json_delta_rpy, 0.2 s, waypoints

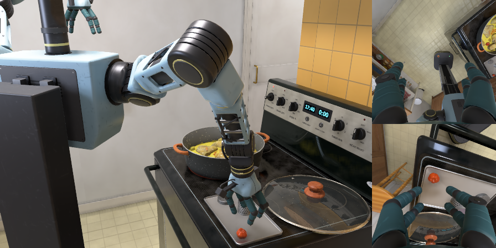R 124 -502 998, 14 -10 -99, 56 83 0, 44, tips 18 -30 131, 19 30 131, -19 29 131, -19 -29 131. L 452 219 1460, 0 0 -100, 0 -100 0, 112, tips 19 66 131, 19 -66 131, -19 -66 131, -19 66 131. Base. Camera -644 -611 1535, 88 32 -34, 34 -94 -2

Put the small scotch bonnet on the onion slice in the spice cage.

{"right": {"position": {"x": 0.0, "y": 0.0, "z": -30.0}, "rotation": {"roll": -0.2, "pitch": -0.1, "yaw": 0.0}, "thumb": {"thumb_x": 0.0, "thumb_y": -0.4, "thumb_z": 0.0}, "index": {"index_x": 0.0, "index_y": 0.0, "index_z": 0.2}, "middle": {"middle_x": 0.0, "middle_y": 0.1, "middle_z": -0.1}, "ring": {"ring_x": 0.0, "ring_y": -0.1, "ring_z": -0.1}}, "left": {"position": {"x": 0.0, "y": 0.1, "z": 0.2}, "rotation": {"roll": -0.1, "pitch": -0.1, "yaw": 0.0}}, "base": {"forward": 0.1, "left": -0.1, "turn_left": 0.1}}
